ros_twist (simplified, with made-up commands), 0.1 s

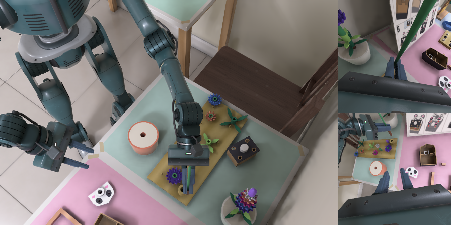R 549 -142 226, 34 51 -79, 63 -75 -21, 30. L 741 49 120, 65 -45 -62, -58 -82 -1, 6. Camera 942 -131 1041, -41 26 -88, 56 83 -2

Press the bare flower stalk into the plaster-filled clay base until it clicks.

right_twist: {linear: {x: 0.000, y: 0.000, z: 0.000}, angular: {x: 0.00, y: 0.00, z: 0.00}}
right_gripper: {position: 0.030}
left_twist: {linear: {x: -0.197, y: -0.004, z: 0.078}, angular: {x: 0.01, y: 0.00, z: -0.10}}
left_gripper: {position: 0.000}
